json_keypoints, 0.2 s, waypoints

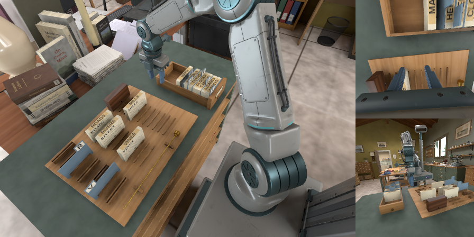R 561 -219 141, 0 -1 -100, -100 2 0, 44. Base. Camera 156 260 697, 32 -50 -81, -86 -52 -2
{"arm": {"points": [560.6, -218.4, 260.7, 592.5, -220.1, 140.7, 528.7, -218.7, 140.7]}, "base": [0.0, 0.0, 0.000]}

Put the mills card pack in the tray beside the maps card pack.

{"arm": {"points": [601.6, -126.4, 256.0, 633.3, -128.1, 135.9, 569.6, -126.1, 136.0]}, "base": [0.2, 0.0, 0.000]}
